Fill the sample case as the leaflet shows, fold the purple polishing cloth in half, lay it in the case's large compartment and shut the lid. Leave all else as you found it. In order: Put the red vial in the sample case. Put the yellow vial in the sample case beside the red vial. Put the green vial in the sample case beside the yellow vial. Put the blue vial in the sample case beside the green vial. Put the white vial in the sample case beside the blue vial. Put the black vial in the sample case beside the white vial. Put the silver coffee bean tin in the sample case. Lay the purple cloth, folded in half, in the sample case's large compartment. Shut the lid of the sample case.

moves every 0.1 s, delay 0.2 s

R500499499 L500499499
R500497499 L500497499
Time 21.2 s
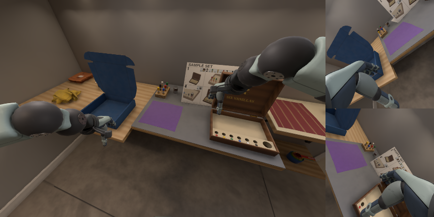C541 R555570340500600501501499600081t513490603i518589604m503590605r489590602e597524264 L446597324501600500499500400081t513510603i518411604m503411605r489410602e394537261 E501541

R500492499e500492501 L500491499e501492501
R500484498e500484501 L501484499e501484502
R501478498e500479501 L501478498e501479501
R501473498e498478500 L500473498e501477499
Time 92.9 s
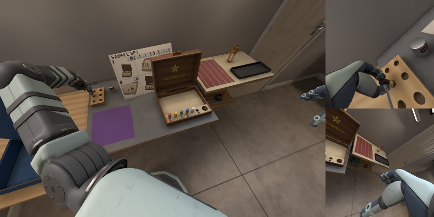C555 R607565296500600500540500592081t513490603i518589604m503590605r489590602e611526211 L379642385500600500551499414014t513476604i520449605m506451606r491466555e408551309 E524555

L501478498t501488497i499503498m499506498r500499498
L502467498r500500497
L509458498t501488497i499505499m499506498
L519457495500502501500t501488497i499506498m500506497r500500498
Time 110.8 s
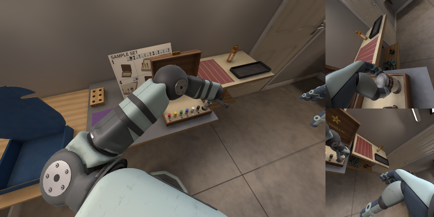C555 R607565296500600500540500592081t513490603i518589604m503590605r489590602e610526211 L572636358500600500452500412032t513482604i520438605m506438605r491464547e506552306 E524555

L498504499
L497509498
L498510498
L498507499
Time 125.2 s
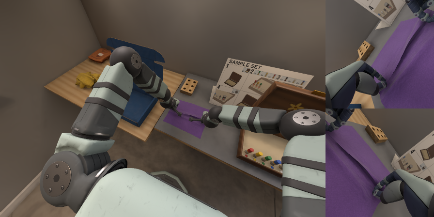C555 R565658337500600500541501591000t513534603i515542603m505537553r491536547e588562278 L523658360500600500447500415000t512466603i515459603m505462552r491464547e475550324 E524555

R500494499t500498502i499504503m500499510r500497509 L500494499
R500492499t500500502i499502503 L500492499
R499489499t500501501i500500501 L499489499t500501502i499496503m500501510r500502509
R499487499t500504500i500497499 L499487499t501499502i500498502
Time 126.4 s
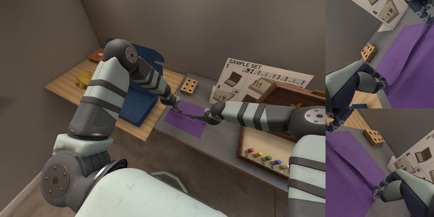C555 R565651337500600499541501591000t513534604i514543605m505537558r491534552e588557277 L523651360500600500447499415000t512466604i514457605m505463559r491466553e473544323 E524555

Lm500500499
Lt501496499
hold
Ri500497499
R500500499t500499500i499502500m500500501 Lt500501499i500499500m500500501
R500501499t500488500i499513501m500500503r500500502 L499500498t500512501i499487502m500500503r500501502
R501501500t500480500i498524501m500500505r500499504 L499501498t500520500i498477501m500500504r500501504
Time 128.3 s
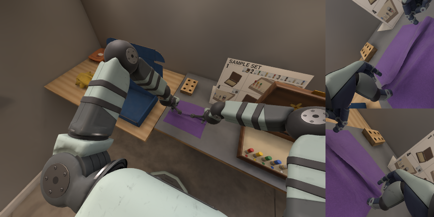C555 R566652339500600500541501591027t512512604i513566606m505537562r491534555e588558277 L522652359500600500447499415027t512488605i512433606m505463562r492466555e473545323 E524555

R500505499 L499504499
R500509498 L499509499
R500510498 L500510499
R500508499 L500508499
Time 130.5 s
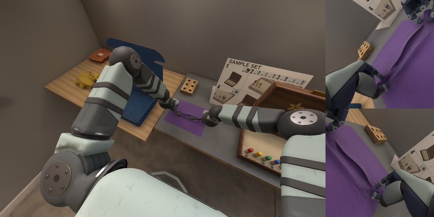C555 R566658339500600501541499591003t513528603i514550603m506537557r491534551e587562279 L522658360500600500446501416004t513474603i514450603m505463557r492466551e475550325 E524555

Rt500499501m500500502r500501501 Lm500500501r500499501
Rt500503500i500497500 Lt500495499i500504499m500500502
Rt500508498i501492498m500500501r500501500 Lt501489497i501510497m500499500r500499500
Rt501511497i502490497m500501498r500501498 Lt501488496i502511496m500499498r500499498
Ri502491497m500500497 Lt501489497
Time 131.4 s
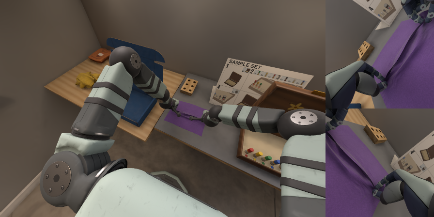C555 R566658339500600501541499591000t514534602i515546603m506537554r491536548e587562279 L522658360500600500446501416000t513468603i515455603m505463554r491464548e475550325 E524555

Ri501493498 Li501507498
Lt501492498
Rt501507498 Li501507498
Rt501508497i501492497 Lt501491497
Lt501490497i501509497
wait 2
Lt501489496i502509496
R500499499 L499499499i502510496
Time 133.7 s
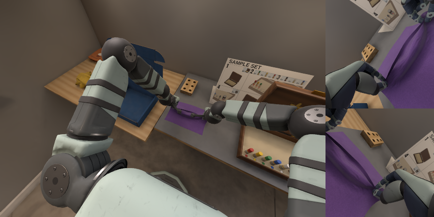C555 R566650339500600501541499591000t513534603i514546603m506538553r491536547e588556277 L522650360501600500446501416000t513468603i515455604m505463553r491464547e473543323 E524555

R499488497500499500500 L499487498500499500500
R498475495500498500500 L498475497500498500500
R498466494500497500500e506480490 L497466495500497500500
R498463492500497499500e506478488 L497463492500497500500
R497463490500498500500e504477488 L496463490500497501500
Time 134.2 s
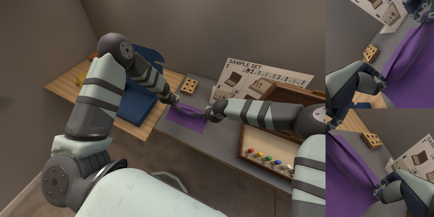C555 R565643338500600501539499592000t513534603i514546603m506538553r491536547e589550274 L522643359500600500448500415000t513468603i515455604m505463553r491464547e470536319 E524555

R495465487500498500500e503477487 L493465487500498501500
R493468483e502478487 L492468483500499500500
R490472479e501481488 L490472479
R489481476 L488482476
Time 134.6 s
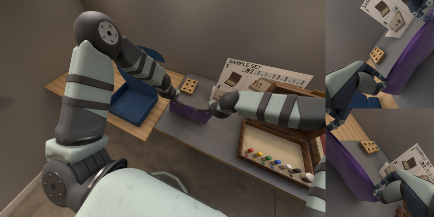C555 R563628333500600501536499593000t513534603i514546603m506538553r491536547e591539268 L519628354500600500451500413000t513468603i515455604m505463553r491464547e465524312 E524555

R490492477 L489493477
R495506489 L495506489
R501517503 L502516503
R507521514 L507521514
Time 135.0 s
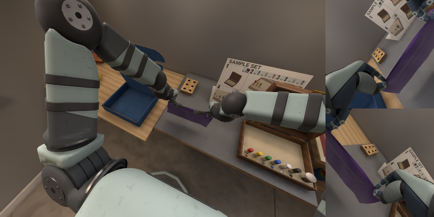C555 R560621325500600501536499593000t513534603i514546603m506538553r491536547e591535266 L516621346500600500451501413000t513468603i515455604m505463553r491464547e462519308 E524555

R510520519 L510520520
R510518521 L510518521
R510518520500500500500 L510517520
R510518521 L511517521
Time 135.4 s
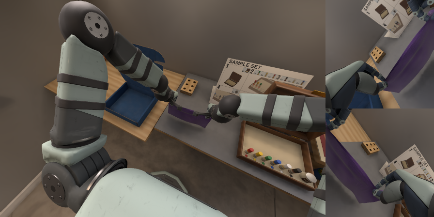C555 R562629330500600500536500593000t513534603i514546603m506538553r491536547e591540269 L518629351500600500451500413000t513468603i515455604m505463553r491464547e466525313 E524555

R511519523 L511519523
R511520524 L511521524
R511521523 L511521523
R509522520 L510522520
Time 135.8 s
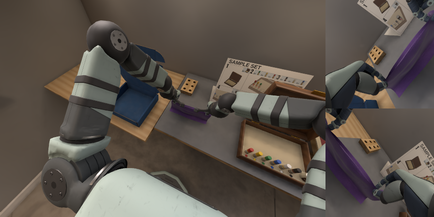C555 R567638340500600500536500593000t513534603i514546603m506538553r491536547e590548273 L523637361500600500451500413000t513468603i515455604m505463553r491464547e471534319 E524555

R508523517 L509522518
R508522515 L507522515
R507521513 L506521513
R505518509 L505518509
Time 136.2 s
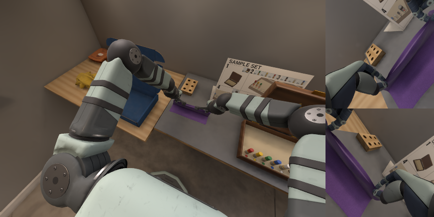C555 R571648349500600500536500593000t513534603i514546603m506538553r491536547e587557277 L527647370500600500451500413000t513468603i515455604m505463553r491464547e476546322 E524555

R502514505 L503514505
R501507501 L501507502
R500501499
hold
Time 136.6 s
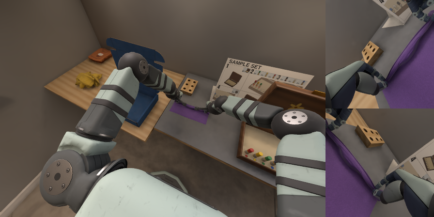C555 R573656354500600500536500593000t513534603i514546603m506538553r491536547e585565280 L529656375500600500451500413000t513468603i515455604m505463553r491464547e480555324 E524555

hold
R497491494e505496496 L497491494
R495481489 L495481489
R494473485 L493473485e489476496
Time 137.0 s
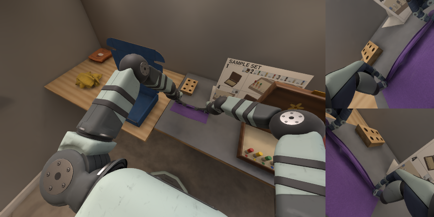C555 R573656354500600500536499593000t513534603i514546603m506538553r491536547e586564279 L529656375500600500451500413000t513468603i515455604m505463553r491464547e479554324 E524555

R492470483 L492470483e488475495
R492470483 L492469483e489475493
R493470484 L493470484
R494468484 L493469484
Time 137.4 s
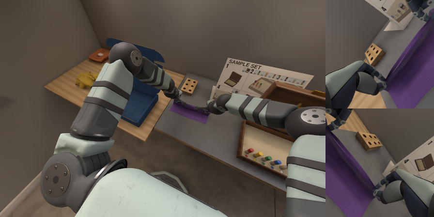C555 R571646349500600501536499593000t513534603i514546603m506538553r491536547e588557277 L527646370500600501451501413000t513468603i515455604m505463553r491464547e475545322 E524555

R493467483 L493467483
R495466483 L496466483
R499466483 L499466483
R505466483500499500500 L504466483500499500500
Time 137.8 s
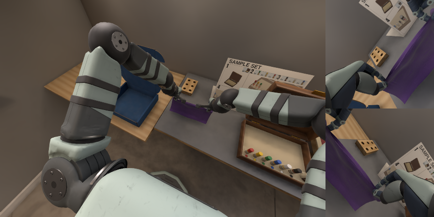C555 R568633342500600501536499593000t513534603i514546603m506538553r491536547e590546272 L524633363500600500451501413000t513468603i515455604m505463553r491464547e470532317 E524555

R510467483e513483479 L508467482
R513468484500499500500 L512468482500499501500
R514471484 L514470483
R512475486499499500500 L512474486500499500500
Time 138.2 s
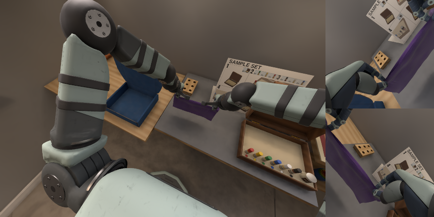C555 R569618335500600501535499594000t513534603i514546603m506538553r491536547e594536263 L525618356501600500452501412000t513468603i515455604m505463553r491464547e468521309 E524555

R509480489 L508480488500499500500
R504488495 L504489493
hold
R499499500
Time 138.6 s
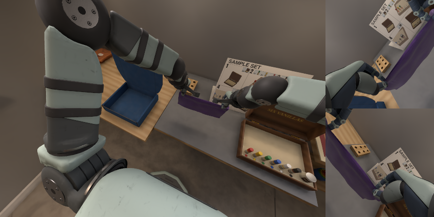C555 R575607330500600500534500594000t513534603i514546603m506538553r491536547e598530255 L530607350500600500453500412000t513468603i515455604m505463553r491464547e469515302 E524555

hold
L499499499
hold
hold
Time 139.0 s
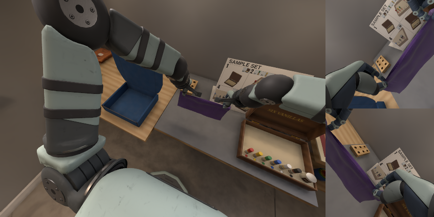C555 R575607329500600500534500594000t513534603i514546603m506538553r491536547e599530253 L531606349500600500453500412000t513468603i515455604m505463553r491464547e470515301 E524555

B500499500
B500494499
B499485499
B498475498
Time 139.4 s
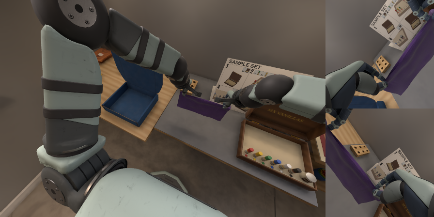C555 R575606329500600500534500594000t513534603i514546603m506538553r491536547e599530254 L531606349500600500453500412000t513468603i515455604m505463553r491464547e470515302 E524555

B497466497
B497458496
B496452495
B496446495
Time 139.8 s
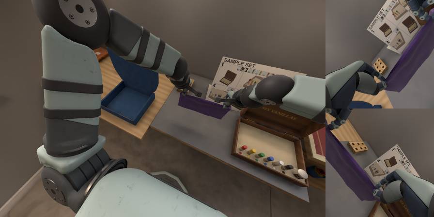C555 R576606329501600500534500594000t513534603i514546603m506538553r491536547e600530252 L531606349500600500453500412000t513468603i515455604m505463553r491464547e471515301 E524555

B495442495
B495440495
B495438494
B496438494
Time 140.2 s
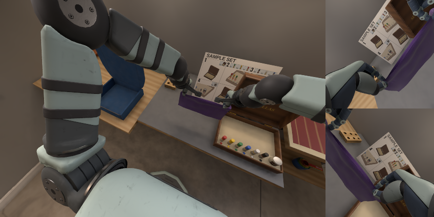C555 R575606329500600500534500594000t513534603i514546603m506538553r491536547e602530251 L531606349500600500453500412000t513468603i515455604m505463553r491464547e473515300 E524555

B495440494
B495443494
B496447495
B497453496
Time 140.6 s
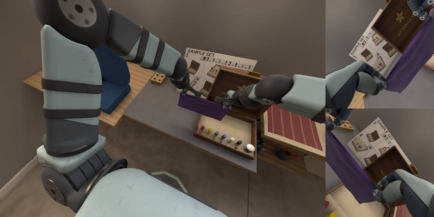C555 R575606329500600500534500594000t513534603i514546603m506538553r491536547e598530254 L530606349500600500453500412000t513468603i515455604m505463553r491464547e469515302 E524555

B497460496
B497468497
B498477498
R497499500 B499486499
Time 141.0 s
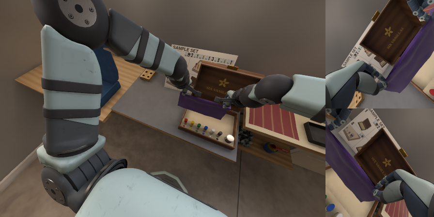C555 R574607329500600500534500594000t513534603i514546603m506538553r491536547e597530254 L530606350500600500453500412000t513468603i515455604m505463553r491464547e468515302 E524555

hold
hold
hold
hold
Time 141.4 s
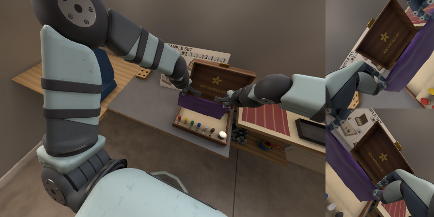C555 R574606330500600500534500594000t513534603i514546603m506538553r491536547e597530255 L530606350500600500453500412000t513468603i515455604m505463553r491464547e468515302 E524555

hold
hold
hold
hold
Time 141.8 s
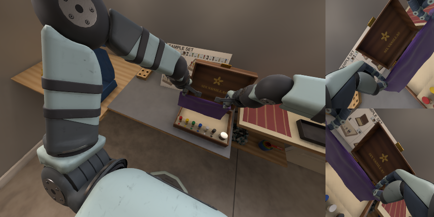C555 R575606329500600500534500594000t513534603i514546603m506538553r491536547e599530253 L531606349500600500453500412000t513468603i515455604m505463553r491464547e470515301 E524555

hold
hold
hold
hold
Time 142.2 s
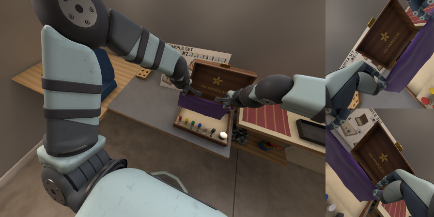C555 R575606329500600500534500594000t513534603i514546603m506538553r491536547e599530254 L531606349500600500453500412000t513468603i515455604m505463553r491464547e470515302 E524555

hold
hold
R507505494 L508505494
R516511488 L517511489
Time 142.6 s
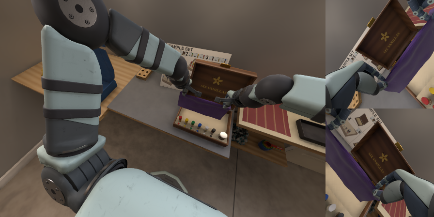C555 R575606329500600500534500594000t513534603i514546603m506538553r491536547e599530254 L531606349500600500453500412000t513468603i515455604m505463553r491464547e470515302 E524555

R522517484 L522516485
R522521484500500501500 L522520485
R513525488 L514525488
R504529494 L504528494
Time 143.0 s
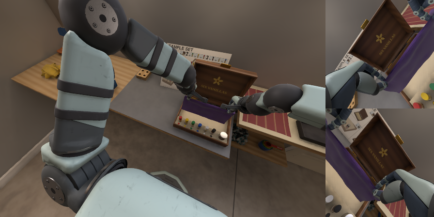C555 R582612325500600500534500594000t513534603i514546603m506538553r491536547e604532250 L538612345500600500453500412000t513468603i515455604m505463553r491464547e476517302 E524555

R500530500 L499530500
R499528505 L499529505
R503526510 L503526510
R507524515e501521514 L507524515
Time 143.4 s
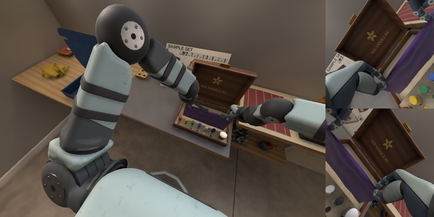C555 R585625323500600500534500594000t513534603i514546603m506538553r491536547e608539251 L541625344500600500453500412000t513468603i515455604m505463553r491464547e484523305 E524555

R510521520 L509521520
R511519524 L510519524
R510518525 L510518525
R509519524 L509519524
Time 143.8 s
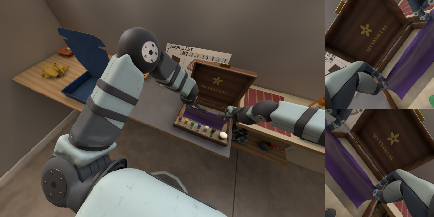C555 R589635331500600500534500594000t513534603i514546603m506538553r491536547e607547257 L544635351500600500453500412000t513468603i515455604m505463553r491464547e489533310 E524555

R508520522 L508521522
R507522519 L508522519
R507522516 L507522516
R506521513 L506521514
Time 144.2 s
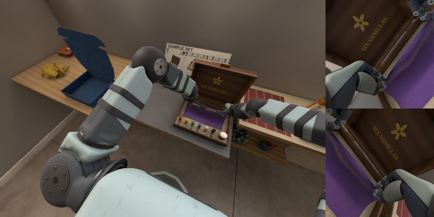C555 R593644341500600500534500594000t513534603i514546603m506538553r491536547e604554263 L549644362500600500453500412000t513468603i515455604m505463553r491464547e493544314 E524555

R504518509 L504518510
R502514506 L501514506
R500507502 L500507502
hold
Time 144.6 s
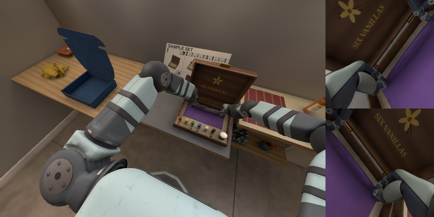C555 R596653347500600500534500594000t513534603i514546603m506538553r491536547e601562268 L551653367500600500453500412000t513468603i515455604m505463553r491464547e496556316 E524555

hold
hold
hold
R498499499 L498499499
